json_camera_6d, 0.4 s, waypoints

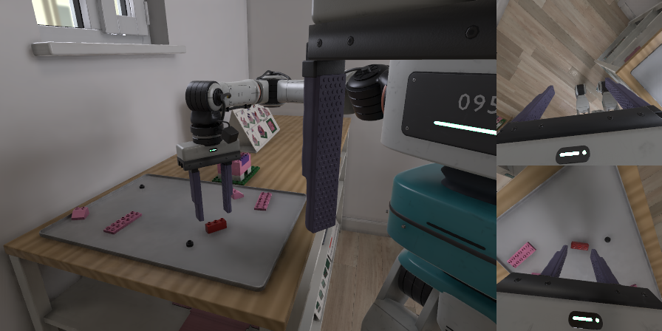R -79 104 709, 3 94 34, -87 20 -46, 58. L 92 59 190, 3 94 34, -48 -28 83, 128. Base. Camera 386, -3 -94 -34
{"right": {"position": [-0.079, 0.104, 0.709], "rotation": [0.499, 0.280, -0.820, -0.866, 0.199, -0.459], "gripper": 0.058}, "left": {"position": [0.092, 0.059, 0.190], "rotation": [-0.876, 0.189, -0.443, -0.481, -0.282, 0.830], "gripper": 0.128}, "base": [0.000, 0.000, 0.000]}

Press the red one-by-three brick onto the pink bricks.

{"right": {"position": [-0.079, 0.110, 0.710], "rotation": [0.498, 0.278, -0.821, -0.866, 0.196, -0.459], "gripper": 0.058}, "left": {"position": [0.092, 0.059, 0.190], "rotation": [-0.876, 0.190, -0.443, -0.481, -0.282, 0.830], "gripper": 0.128}, "base": [0.000, 0.000, 0.000]}
